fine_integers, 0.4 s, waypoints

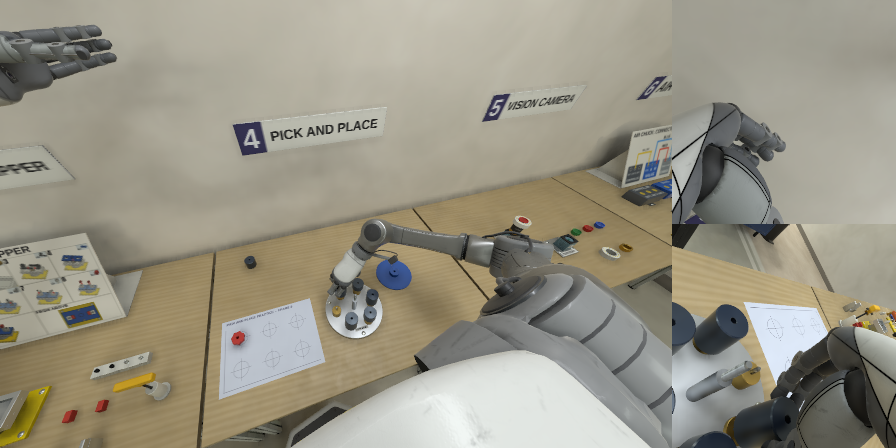R 447 -243 86, 25 9 -96, -34 94 0, 33, tips 14 25 134, 25 74 135, 7 74 135, -11 47 60. L 695 76 713, -6 -99 9, -100 7 1, 104, tips 9 10 133, 25 -112 135, 7 -113 135, -11 -113 131. Camera 127 -41 761, 61 -35 -71, -49 -87 0
44724,-24267,8550,-4982,28332,735,3277,1440,2512,13394,2547,7422,13514,683,7396,13516,-1077,4696,6022,69471,7635,71270,11025,-11616,11923,10370,877,987,13311,2492,-11248,13484,651,-11252,13532,-1136,-11322,13129

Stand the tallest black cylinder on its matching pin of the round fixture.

44678,-24214,7511,-4977,28336,739,1823,1539,4507,12894,2440,6390,13237,659,6570,13226,-1075,4631,6034,69445,7623,71287,11016,-11620,11933,10370,877,987,13311,2492,-11248,13484,651,-11252,13532,-1136,-11322,13129
